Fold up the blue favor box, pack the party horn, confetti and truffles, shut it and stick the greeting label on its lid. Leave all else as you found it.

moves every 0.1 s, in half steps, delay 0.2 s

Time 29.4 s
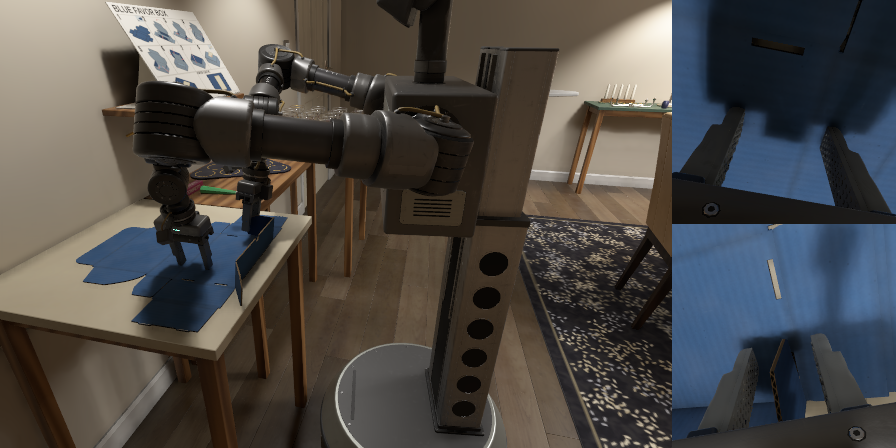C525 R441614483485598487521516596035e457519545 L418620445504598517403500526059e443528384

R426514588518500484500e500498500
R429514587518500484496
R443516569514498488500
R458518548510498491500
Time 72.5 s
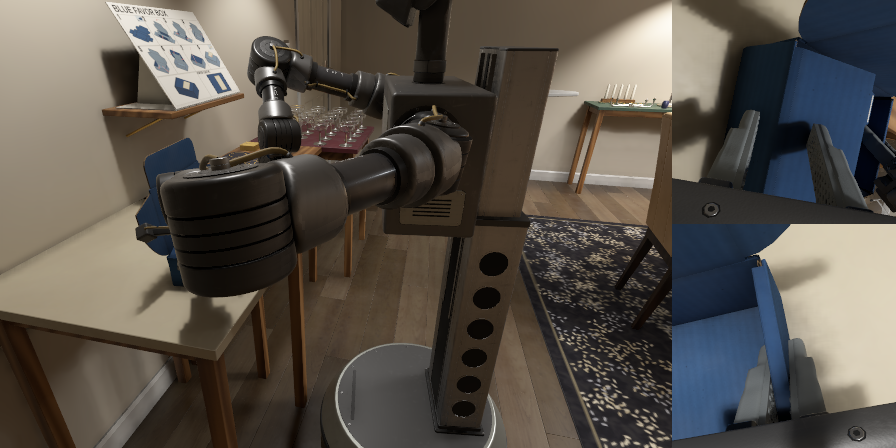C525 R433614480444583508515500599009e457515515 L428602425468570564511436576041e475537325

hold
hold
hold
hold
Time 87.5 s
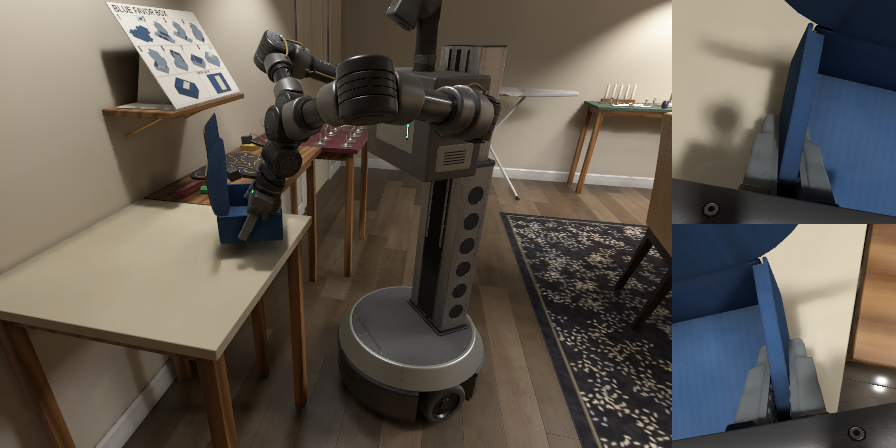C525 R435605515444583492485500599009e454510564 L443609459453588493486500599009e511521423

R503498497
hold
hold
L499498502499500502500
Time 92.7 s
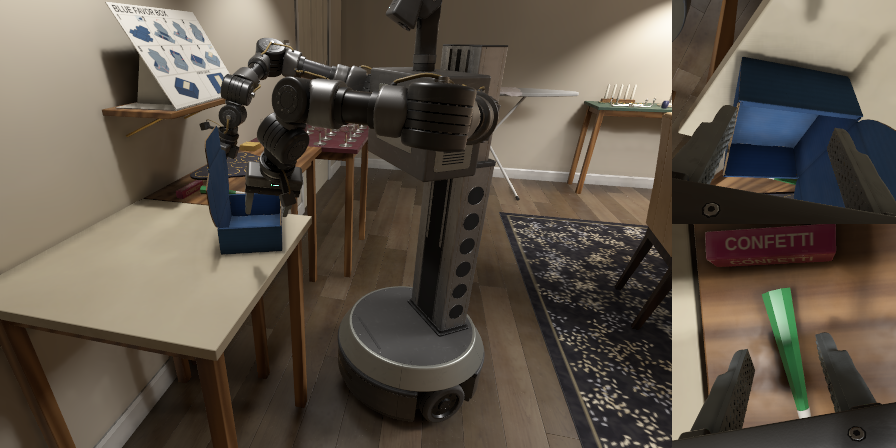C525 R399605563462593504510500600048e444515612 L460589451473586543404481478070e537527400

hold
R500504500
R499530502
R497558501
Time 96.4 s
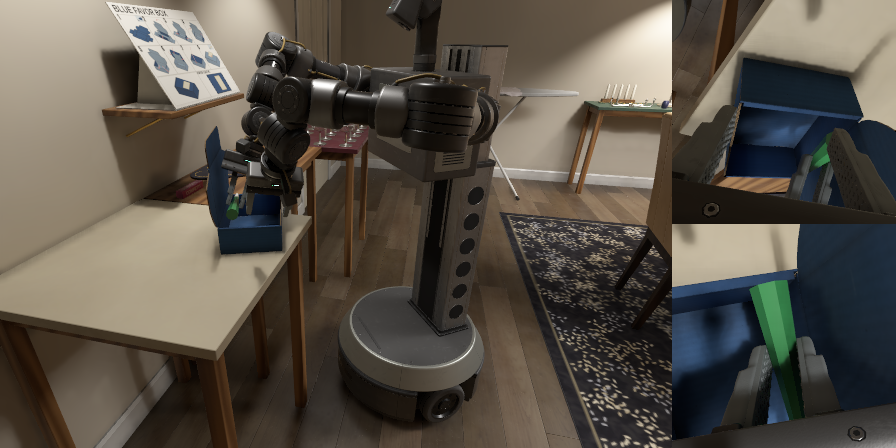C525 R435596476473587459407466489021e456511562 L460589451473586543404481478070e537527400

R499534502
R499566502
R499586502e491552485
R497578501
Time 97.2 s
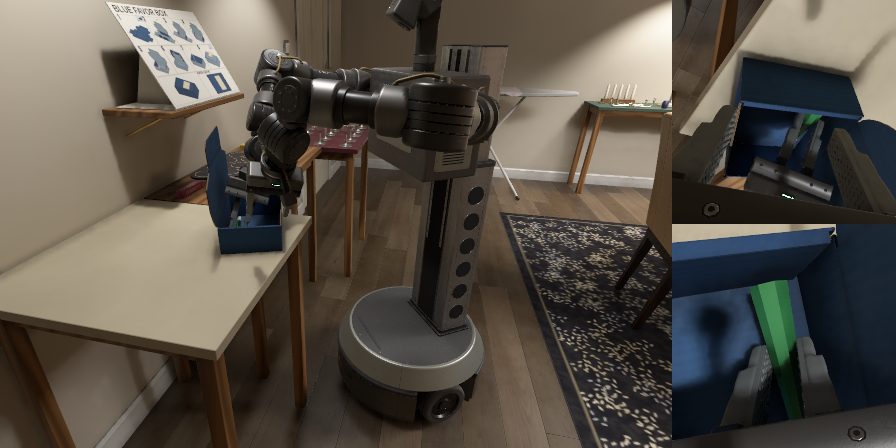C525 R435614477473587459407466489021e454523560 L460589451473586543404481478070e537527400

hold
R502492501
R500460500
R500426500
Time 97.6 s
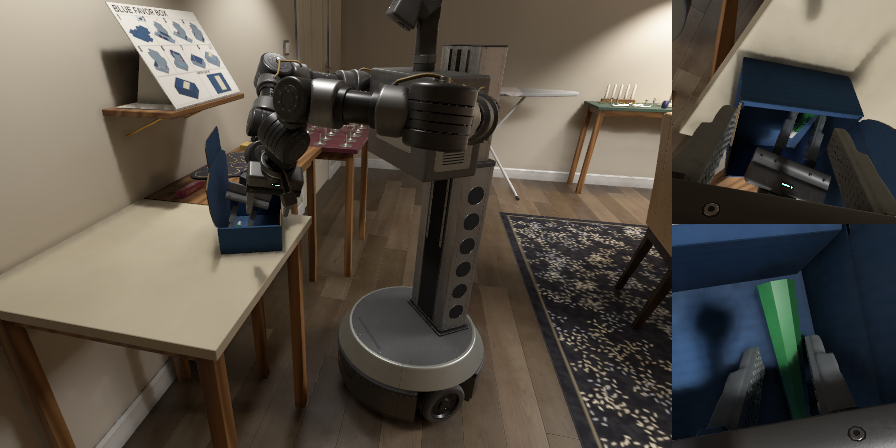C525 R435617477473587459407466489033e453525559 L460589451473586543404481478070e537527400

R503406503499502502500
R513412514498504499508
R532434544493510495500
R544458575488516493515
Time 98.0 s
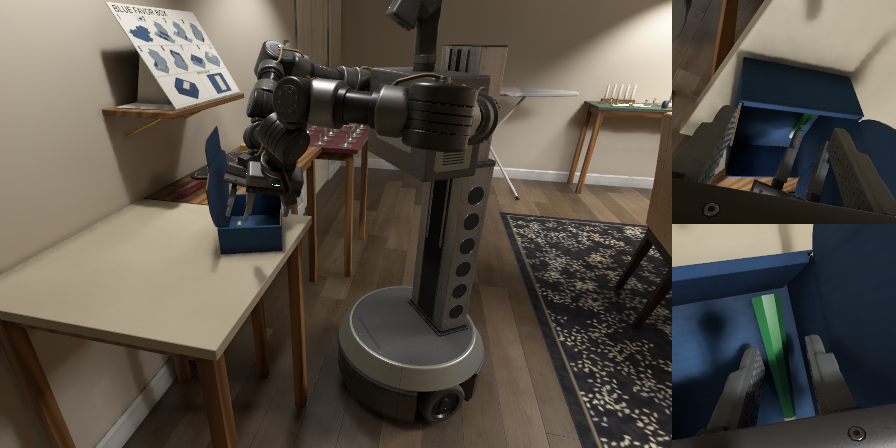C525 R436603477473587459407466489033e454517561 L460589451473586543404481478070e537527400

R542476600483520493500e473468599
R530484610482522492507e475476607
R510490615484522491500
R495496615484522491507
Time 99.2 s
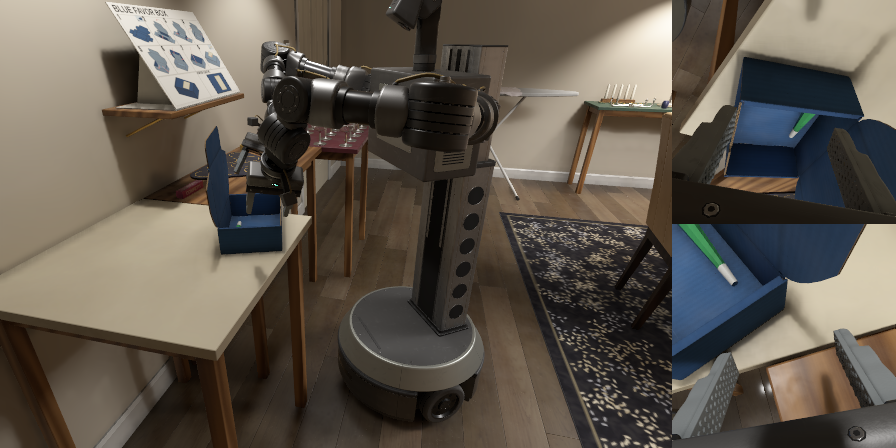C525 R431596536462574444409481537074e446517628 L460589451473586543404481478070e537527400

R424522592480522500500e545558606
R422524587480522500500e546552591
R419526583480524502500
R417528580480524502500
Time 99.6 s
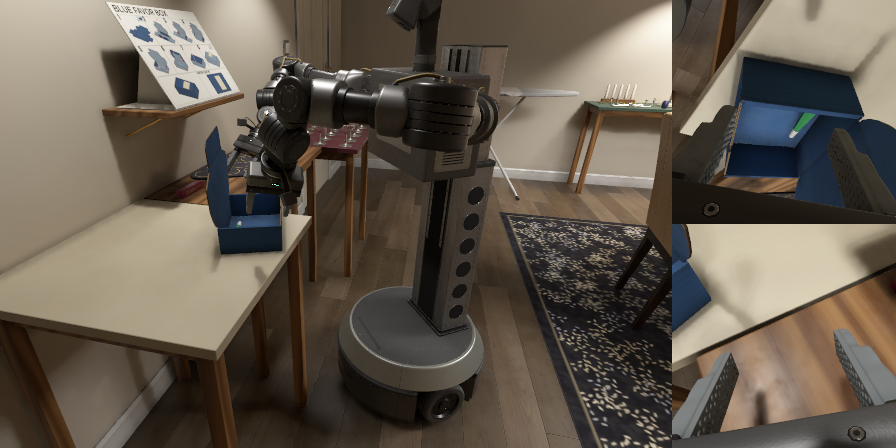C525 R417600555454566441416488553074e453529652 L460589451473586543404481478070e537527400

R409528577481524505500
R413528568482520506500
R442520545488514503500
R475506518
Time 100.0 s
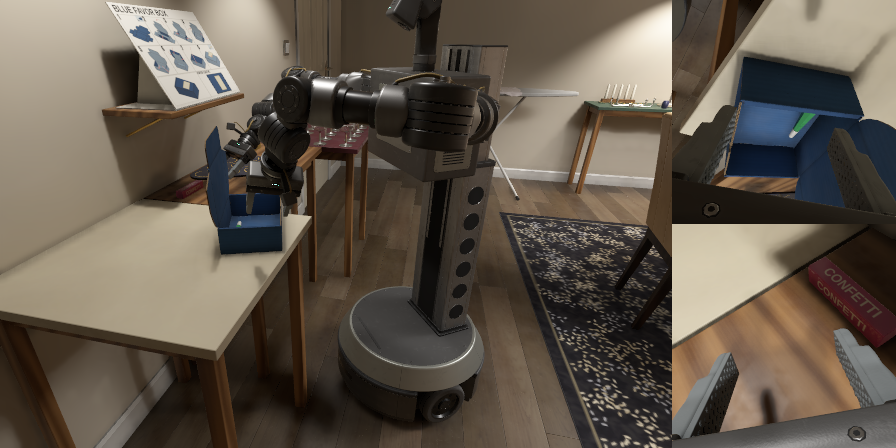C525 R400606570443558441426495567074e460539664 L460589451473586543404481478070e537527400

hold
hold
hold
hold
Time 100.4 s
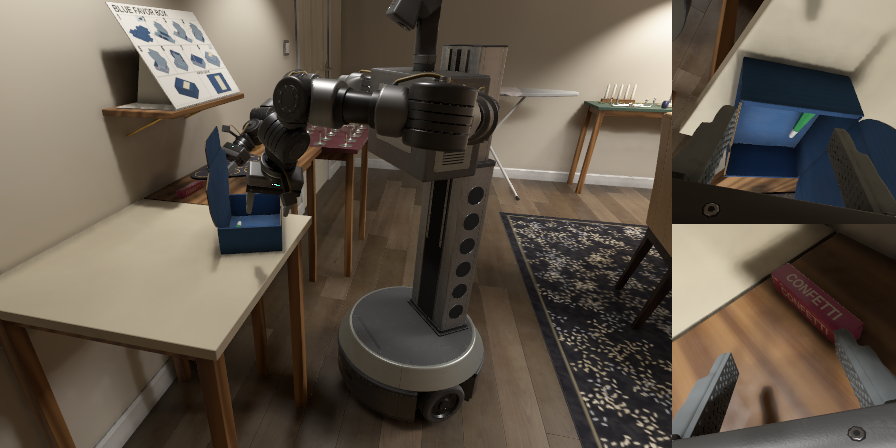C525 R395607574440555442429497570074e462542666 L460589451473586543404481478070e537527400

hold
R500502500
hold
hold
hold
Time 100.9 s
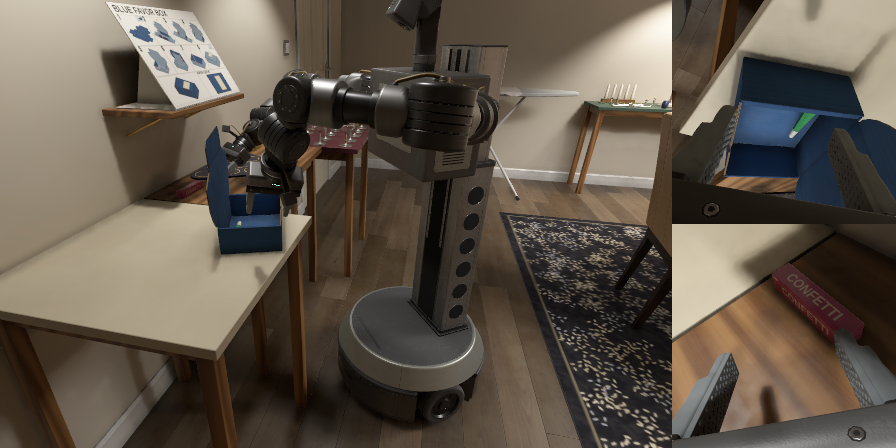C525 R395607574440555442429497570074e462542666 L460589451473586543404481478070e537527400

R471508512495508502500
R443520522490516502500
R430532516490516502500e480522474
R438534502493512501500e473518465
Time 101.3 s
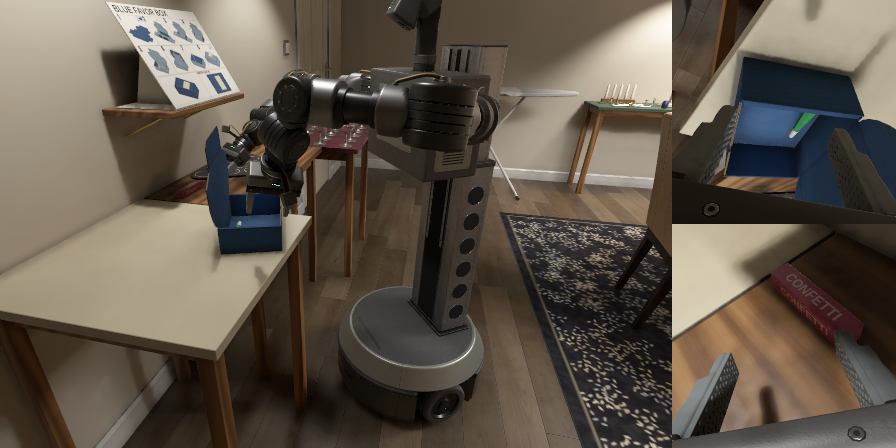C525 R393608574439554442430497571074e462543666 L461589451473586543404481478070e537527400

R452536486
R465534479
R481522483
hold
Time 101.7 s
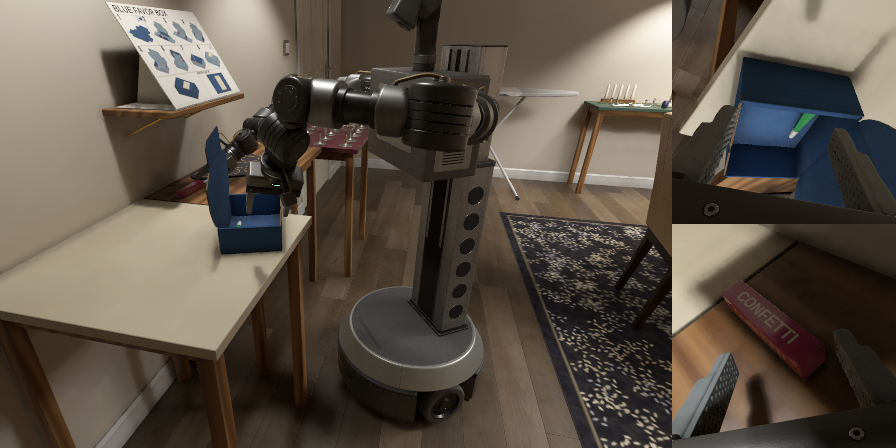C525 R380615576434550445436500577074e457547660 L460589451473586543404481478070e537527400

R500500500499500502500
R502500501499500502460
R500500500500500500460
R500500500500500500460
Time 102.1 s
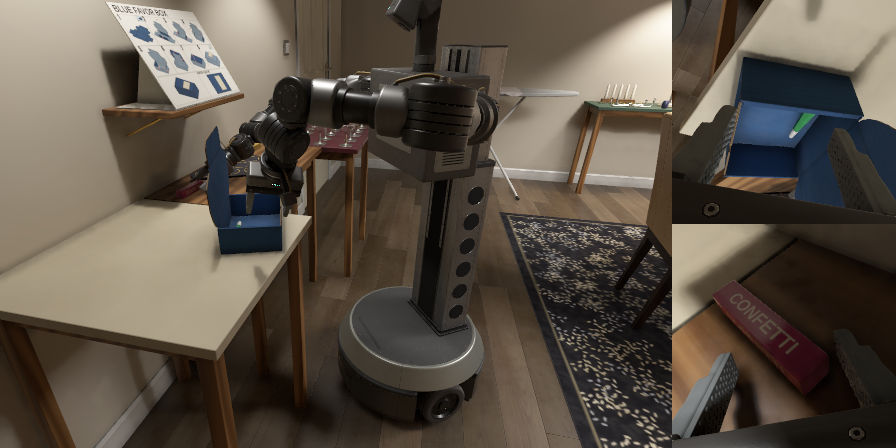C525 R378617573434550445436500577074e455549656 L460589451473586543404481478070e537527400

R500498500500500500460
R502500501500500500471
hold
hold
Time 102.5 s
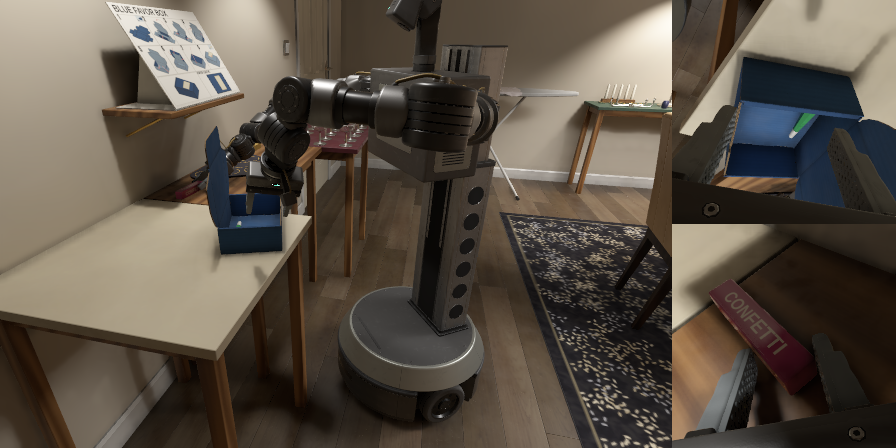C525 R378618573433550445436500577037e455550657 L460589451473586543404481478070e537527400

hold
R503498499
R517488501
R535474499
R556468500500502500500
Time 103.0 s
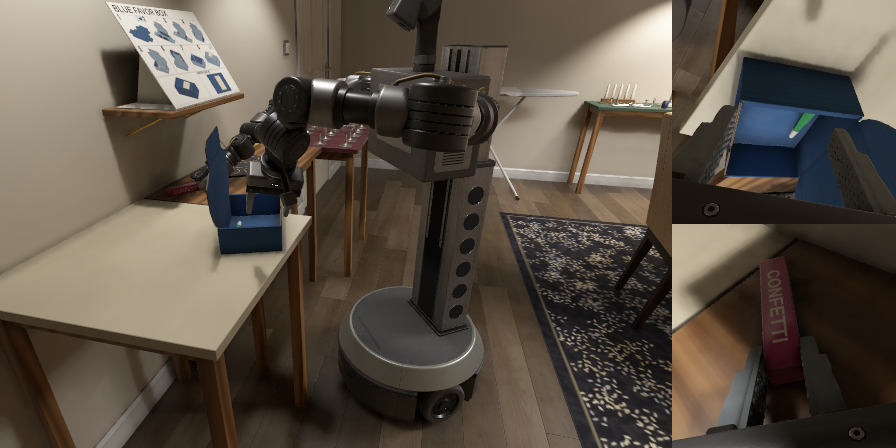C525 R378617573433550445436500577025e455549657 L460589451473586543404481478070e537527400

R566472497
R547484496
R519494497
hold
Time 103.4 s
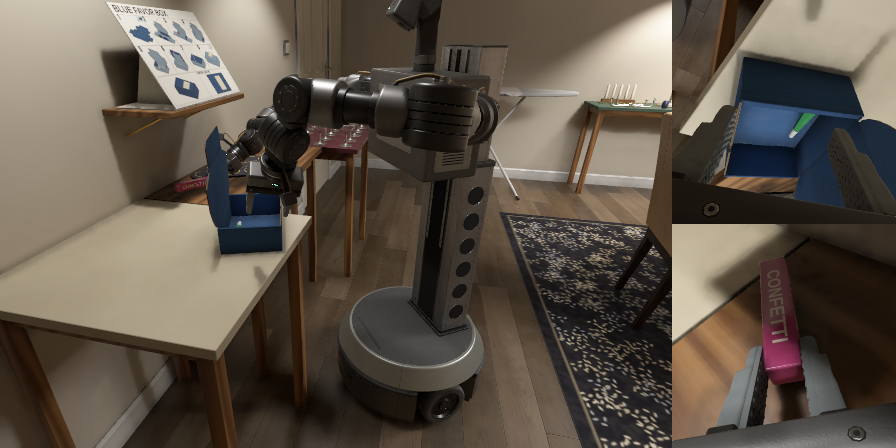C525 R388612573433550445437500578025e459547662 L460589451473586543404481478070e537527400

hold
hold
hold
R532486475508508492500
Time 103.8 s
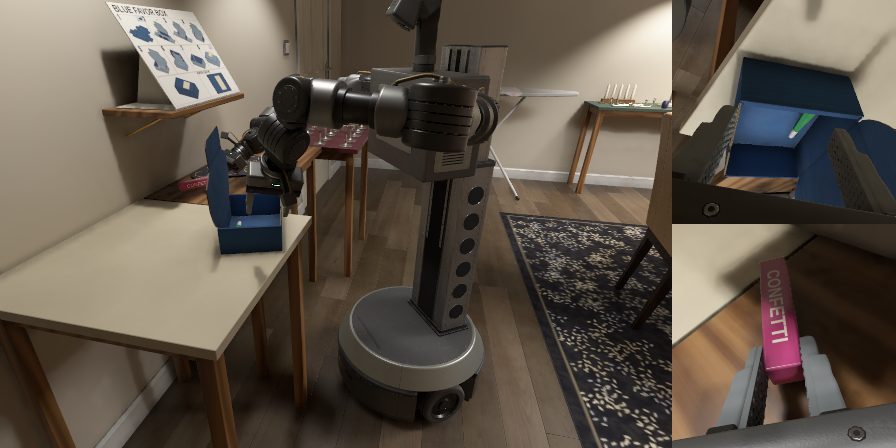C525 R390612573433550445437500577025e460547663 L460589451473586543404481478070e537527400

R566474452515516485500e470454459
R591460438520520483500e451432432
R595460444520520483500e443414402
R595458449520518483500e442394369
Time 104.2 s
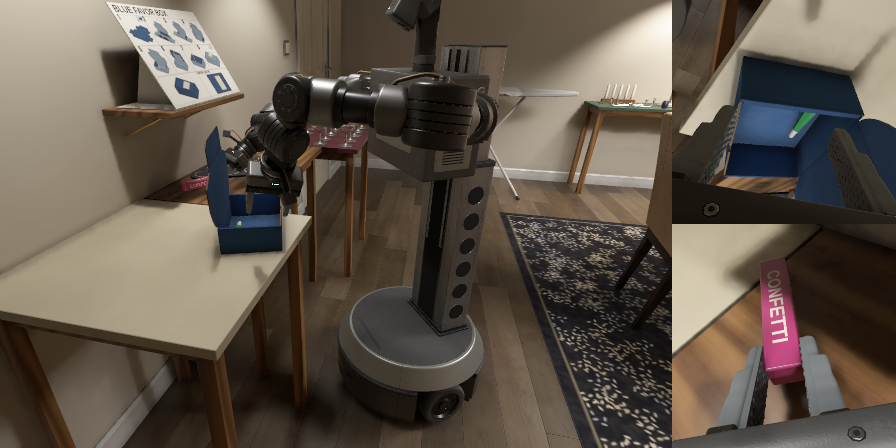C525 R396610569433555451441500580025e457543660 L460589452473587543404481478070e537527400

R591460454519520482500e447380337
R590458456519520482500e466370308
R591456454519522482500
R593452450519522480500
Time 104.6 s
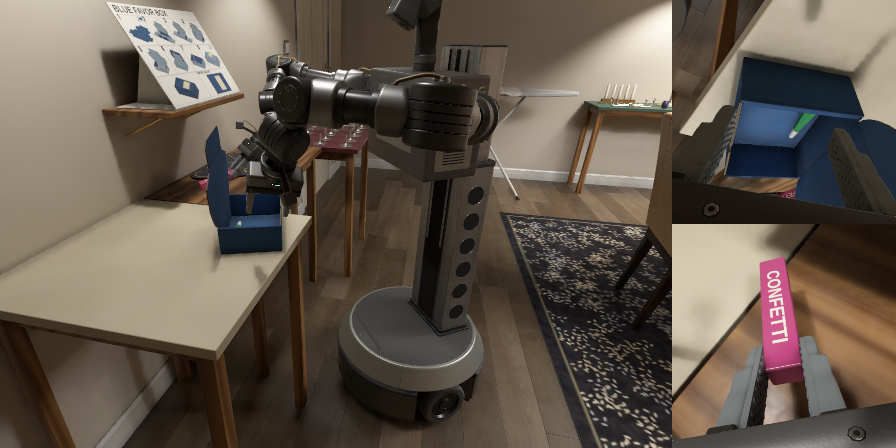C525 R415602558436569466450497587025e447525638 L460589452473586543404481478070e537527400

R590454445517524479500e546376320
R586456441517524479500e561390344
R583456433516522478500e566412369
R576458423515522476500e566434395
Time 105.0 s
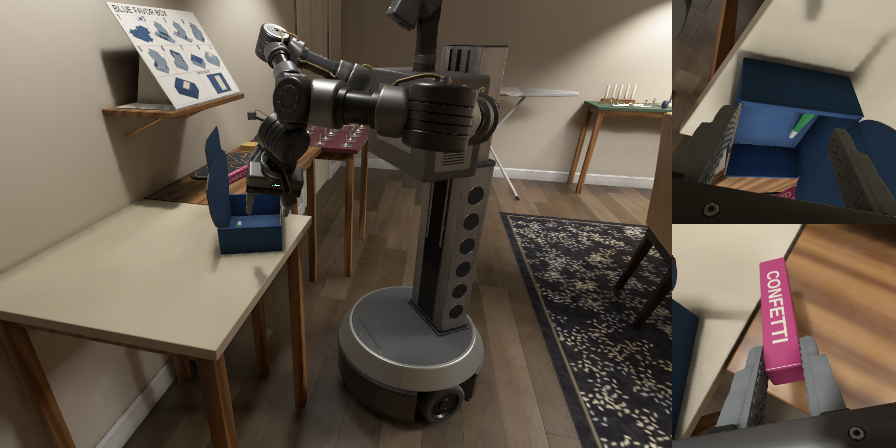C525 R433593549442579483462492592025e449501602 L460589451473586543404481478070e537527400

R565458412513520475500e571442404
R549462404510520476500e561464411
R534466397508520475500e548488416
R517474392508520475500
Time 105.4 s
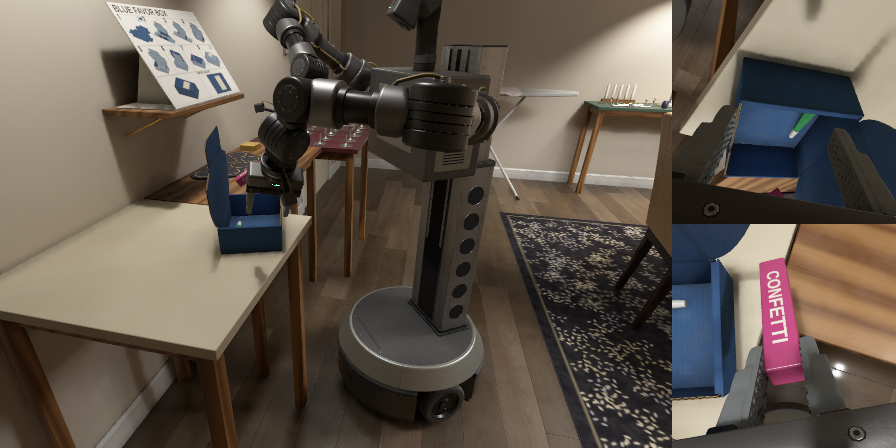C525 R447585534453588499475487596025e463486579 L460589451473586543404481478070e537527400

R503478395507518477500
R497488429504512484500
R498494469500506494500
hold
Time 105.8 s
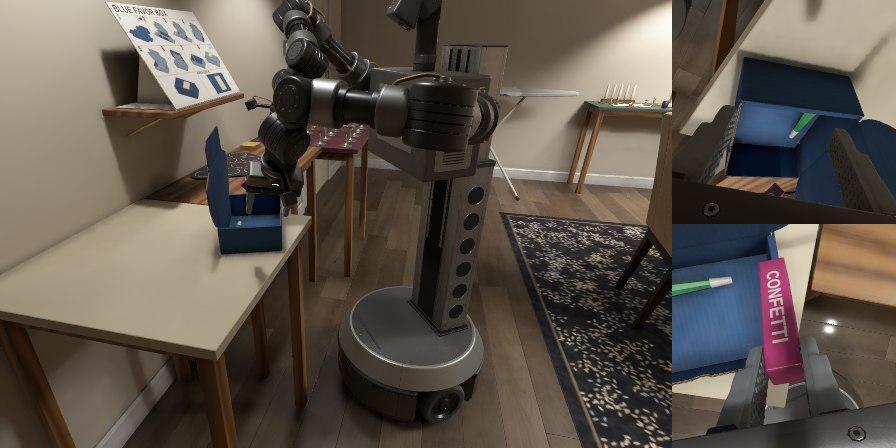C525 R452579513469595511486484598025e471486561 L460589451473586543404481478070e537527400

R498498504
hold
hold
R486536498
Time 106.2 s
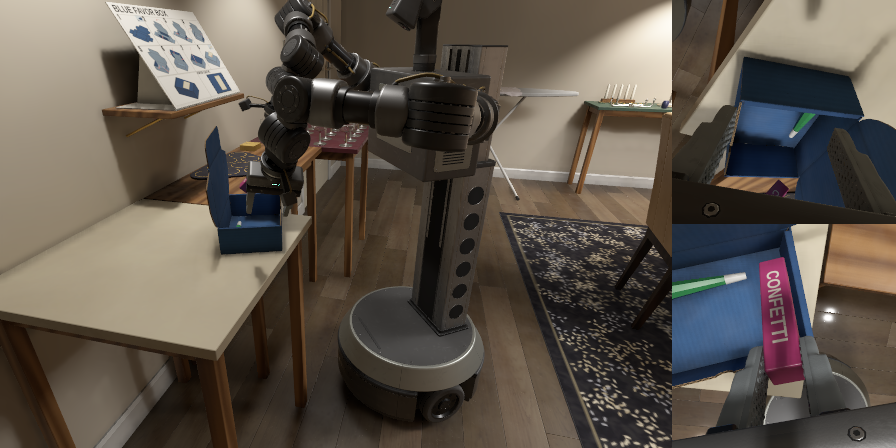C525 R452578509472595512488484598025e473488558 L460589452473586543404481478070e537527400

R472570499
R468590499
R473582497500498500500
R494566500
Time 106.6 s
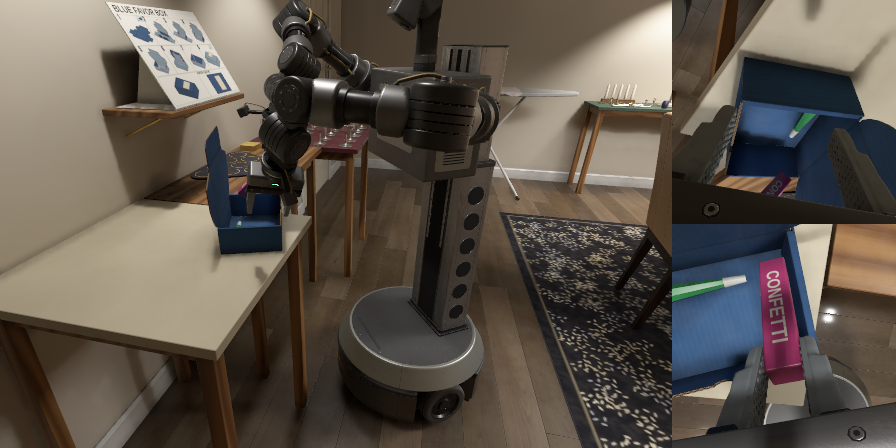C525 R449585509473595512488484598025e470492557 L461589451473586543404481478070e537527400

R513554501
R521546502e497522488
R521544502
R519544501
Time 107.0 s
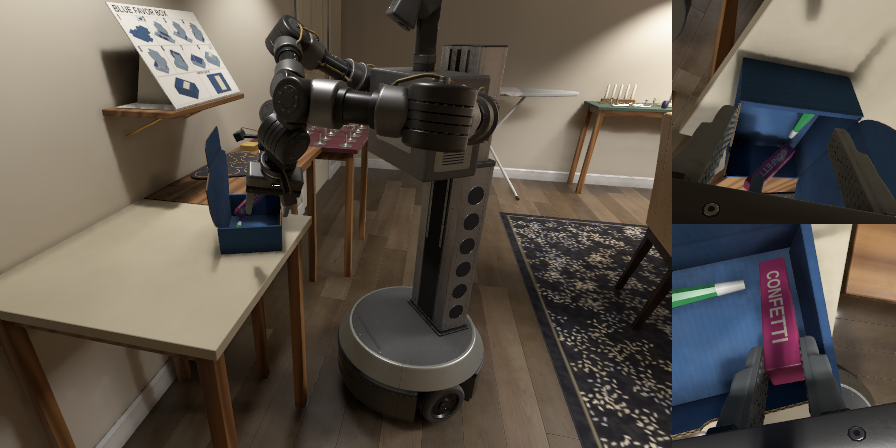C525 R447599509473595512487484598025e466502554 L460589451473586543404481478070e537527400

R514544502
R512544503
R507540503
R508540501
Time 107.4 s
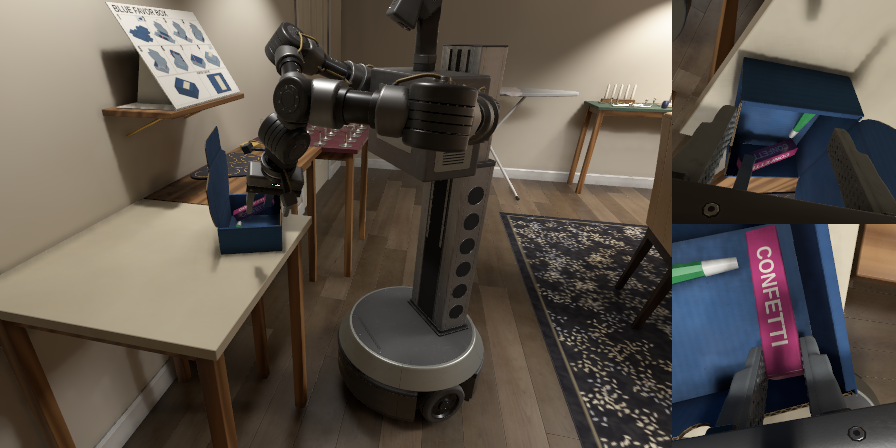C525 R451608509472595512487484598026e465506551 L460589451473586543404481478070e537527400

R508536501500500500511
R506526500e490526498
hold
hold
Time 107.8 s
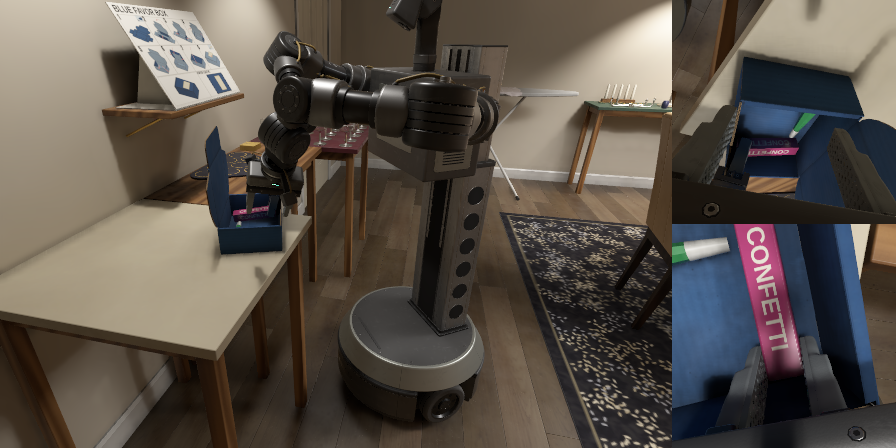C525 R452615509472595512488484598026e464512549 L460589451473586543404481478070e537527400

hold
hold
R500462500
R499424502
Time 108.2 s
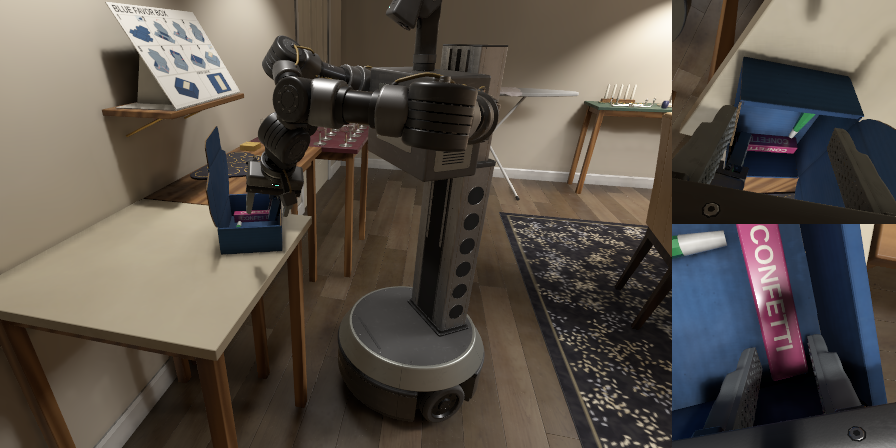C525 R453617510472595512487484598037e463514549 L460589451473586543404481478070e537527400

R497402507499502502500
R496414520498504504507
R484446549496506509500
R471478579494510515514e480466563
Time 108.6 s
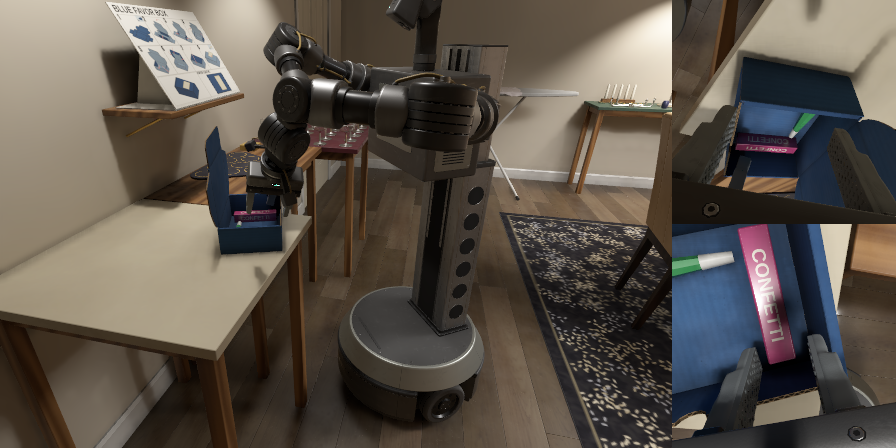C525 R452603510471595512488485598037e464506553 L461589451473586543404481478070e537527400

R464498602492514518500e472476573
R464502611491514520506e471484575
R465504615493514521500e468492576
R465506613494514519507e470494576
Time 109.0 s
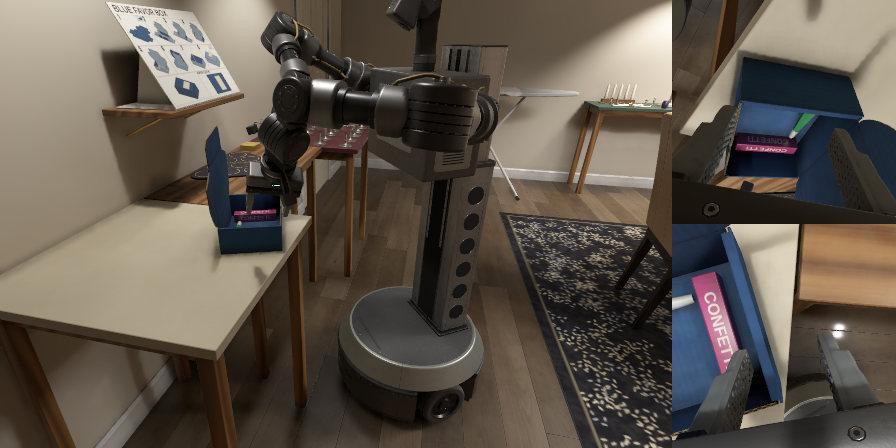C525 R447598526462592510497488599056e461498564 L460589451473586543404481478070e537527400

R465506613493514517500e475496576
R464506617493512517507e477498579
R466504618494512515500
R466504616494512515506
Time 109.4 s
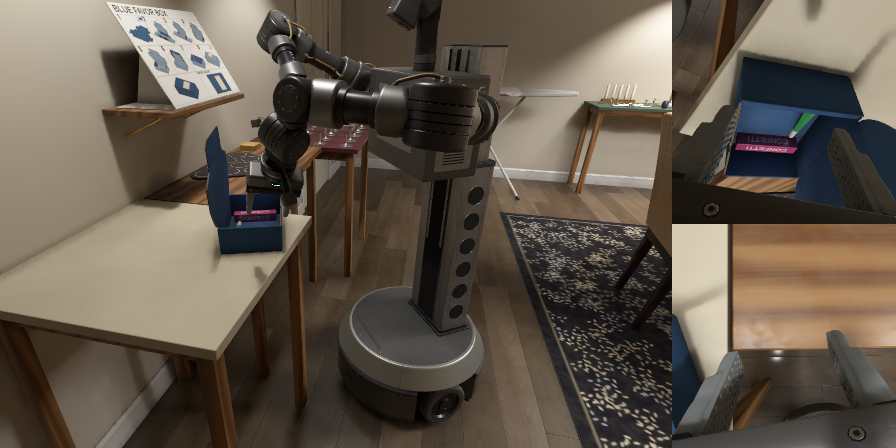C525 R440599549452587509507494600070e455497579 L460589451473586543404481478070e537527400

R467504614495510513500
R469506615495510513507
R469504615495510511500e491516614
R470504618494510510507e500518628
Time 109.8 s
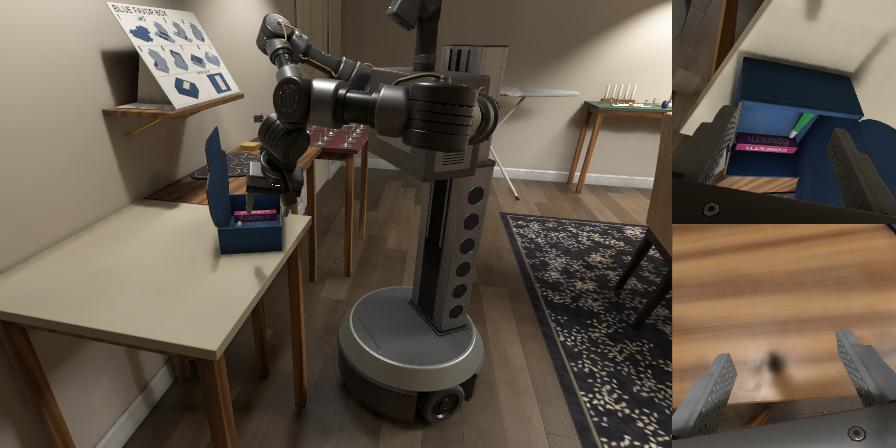C525 R433600571444583508514500599083e451498598 L460589451473586543404481478070e537527400

R471504616494508508500e511524644
R471504616494508508507e525534658
R471504616495508507500e543544672
R473504617496506505500e564564683
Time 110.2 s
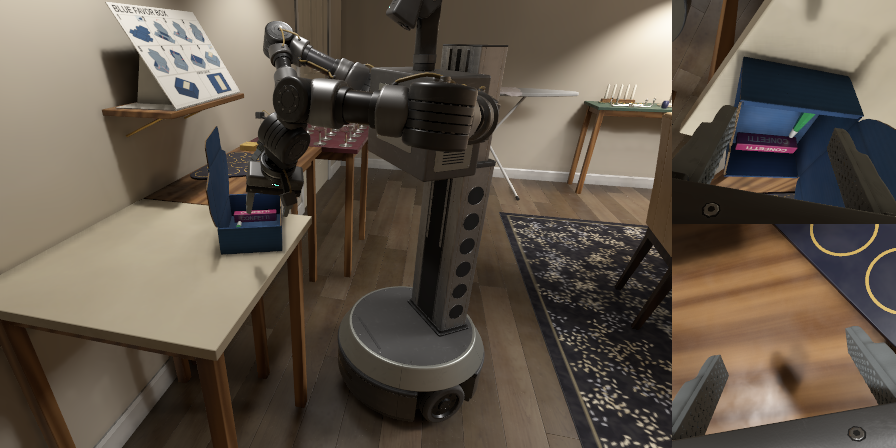C525 R427601594440579508520505598097e450502624 L460589451473586543404481478070e537527400

R473504615497506503500e584586687
R475504617497506503500e602604675
R475504617497504503500e616610653
R475504617497504501503e619606624
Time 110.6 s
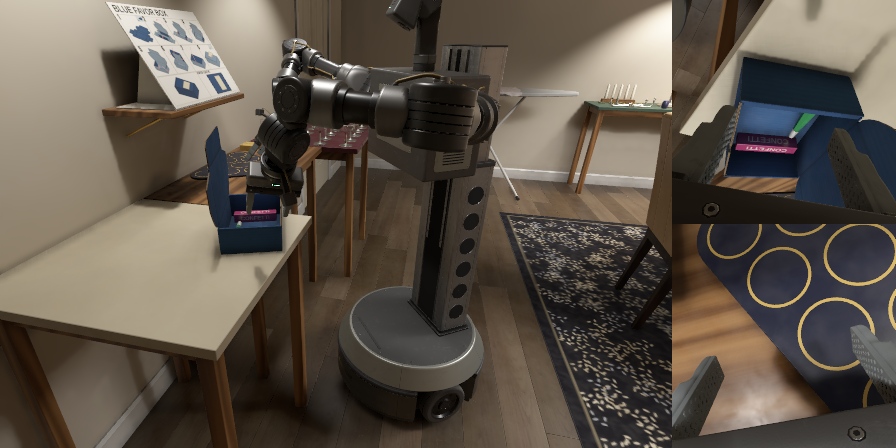C525 R421602617438578509524509597098e462515660 L460589451473586543404481478070e537527400

R477504616498504499500 Le499494502
R477504616497504497500
R477502616
R478504619498502495500
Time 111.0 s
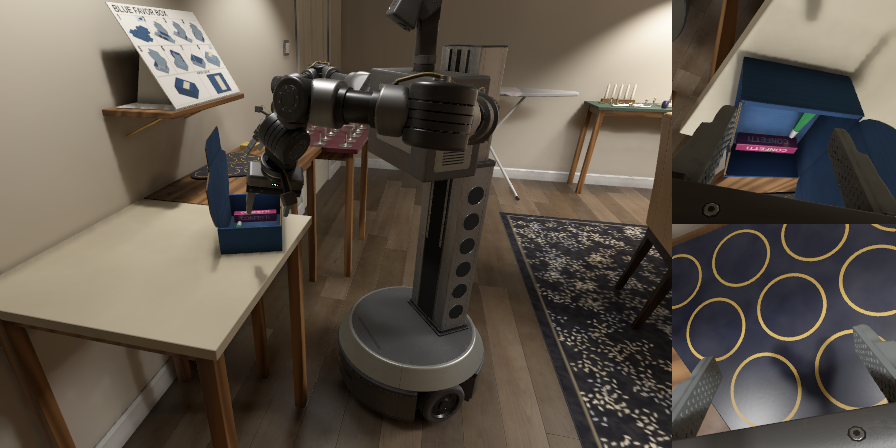C525 R416603641438578509527511596101e484535685 L460589451473586543404481478070e537527400

R479502617500500494500
R479502617501500492500
R481504618502500490500
R482504616500500489500
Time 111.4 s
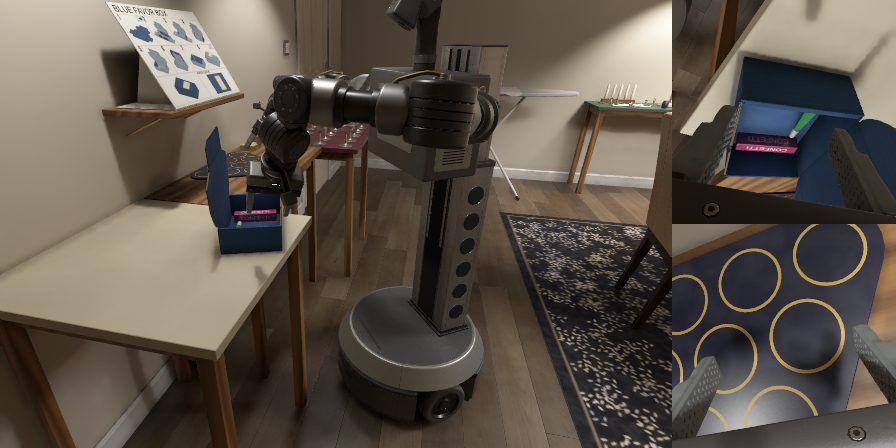C525 R411604664442581508528511595101e500546693 L460589451473586543404481478070e537526400

R483502617501500487500
R483502617502500486500
R483502617505498483500
R484502615505496483500
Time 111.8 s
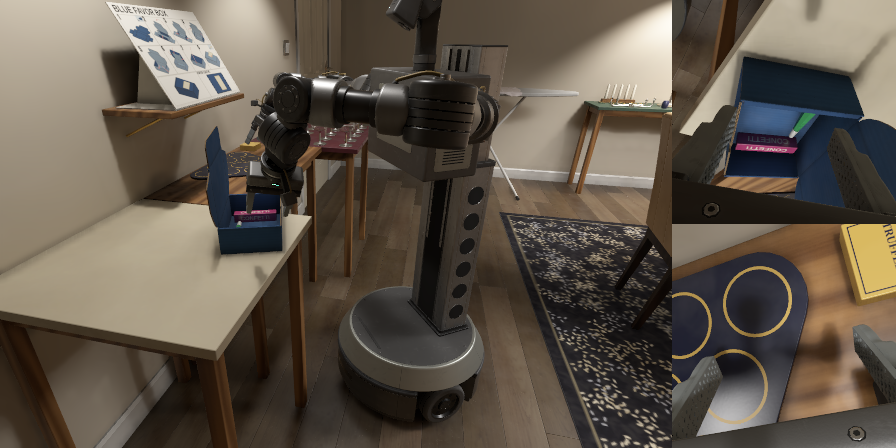C525 R408604687449586508529508595101e503547694 L460589451473586543404481478070e537526400

R485502613504496480500
R488504606504498480500
R491500572505498487500
R495498533
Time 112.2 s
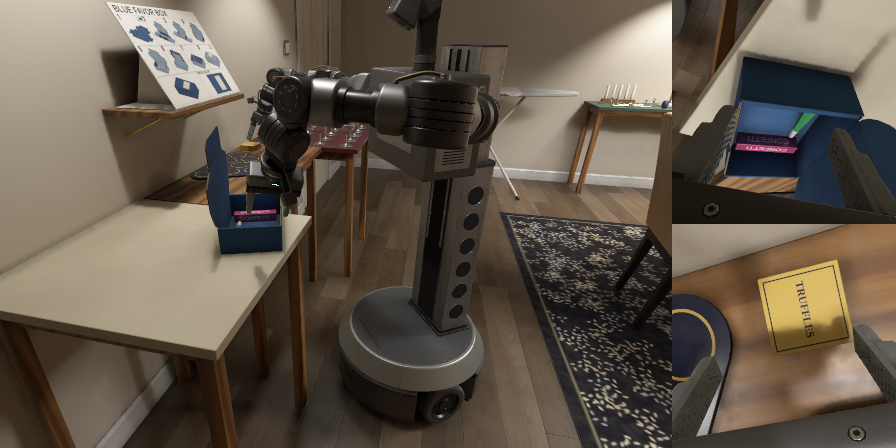C525 R405605710460591508527503596101e493541691 L460589451473586543404481478070e537526400

hold
R500498500
hold
hold
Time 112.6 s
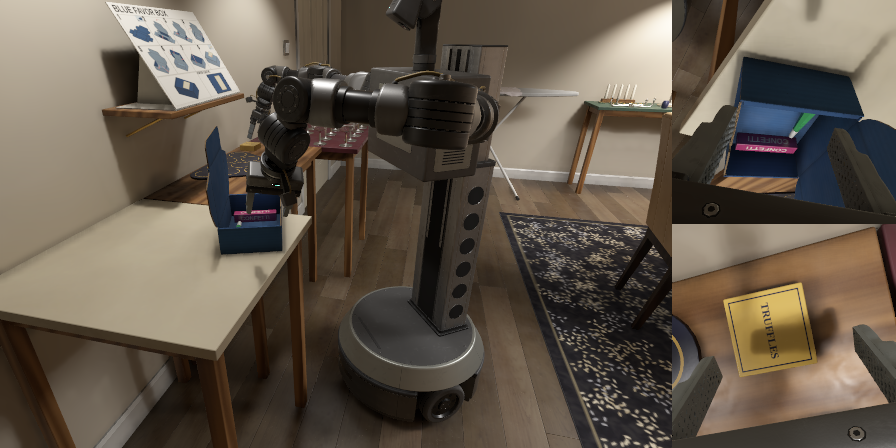C525 R404605717463593510526500596101e485537686 L461589451473586543404481478070e537526400

hold
R490518494500502500495
R479538487500502500493
R479550487
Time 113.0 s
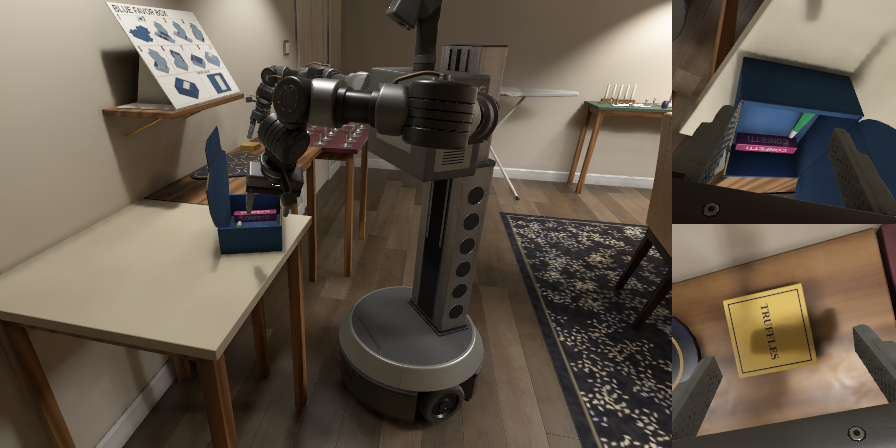C525 R404605717463592510527500596101e485537686 L460589451473586543404481478070e537526400

R483546493
R489538500
R493532501500500500500
R497522501
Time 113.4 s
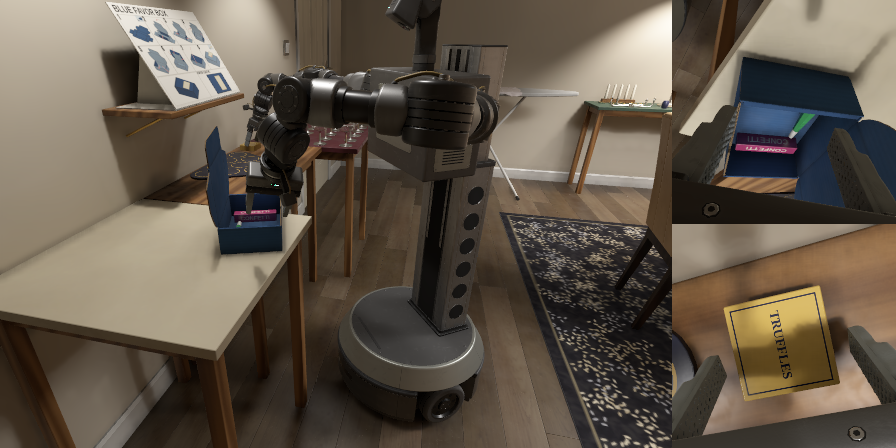C525 R400615715464593510527500596094e481539684 L460589451473586543404481478070e537526400

hold
hold
R500498500500500500477
hold
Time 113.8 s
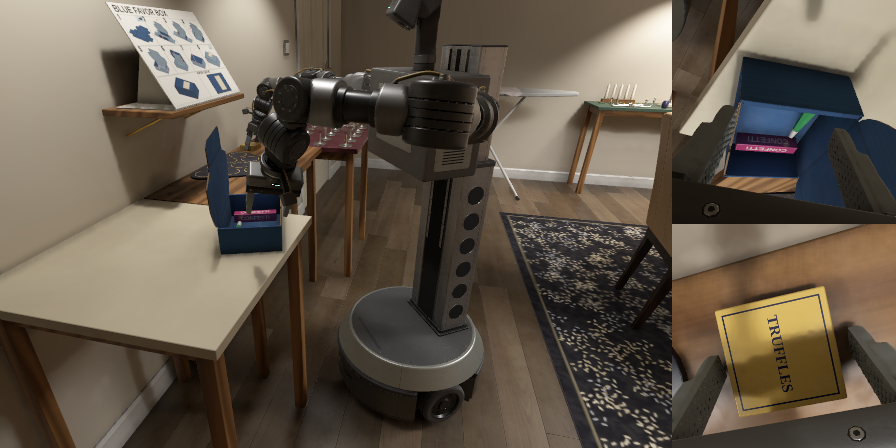C525 R399618715464593510527500596094e479541682 L460589451473586543404481478070e537526400

hold
hold
hold
hold
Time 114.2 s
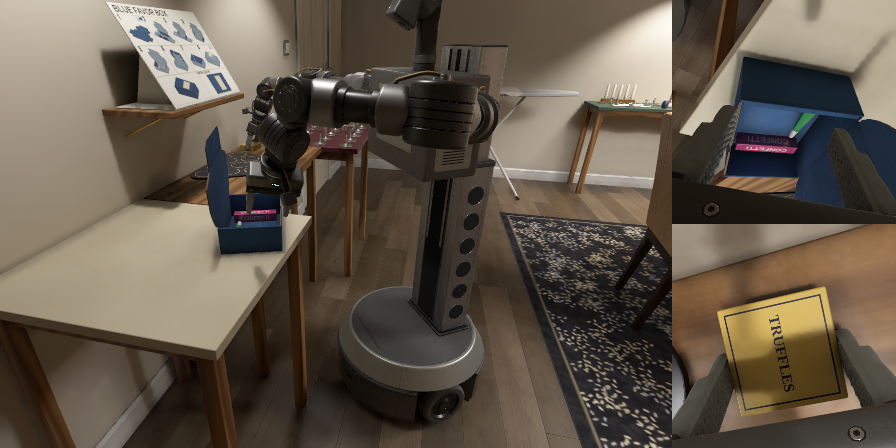C525 R399618715464593510527500596074e479540682 L460589451473586543404481478070e537526400

R502496501
R503474499
R504450500
R505434498
R505438498
R503460497
